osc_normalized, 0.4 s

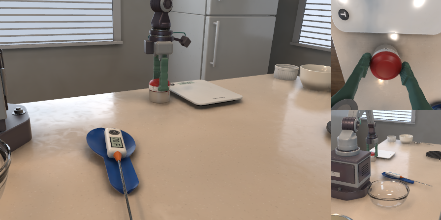R 475 77 55, 1 0 -100, -23 -97 0, 60. Camera 64 -682 290, 46 82 -35, 87 -48 3

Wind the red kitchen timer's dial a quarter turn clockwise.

[0.003, 0.003, 0.012, -0.001, 0.000, -0.016, -0.40]
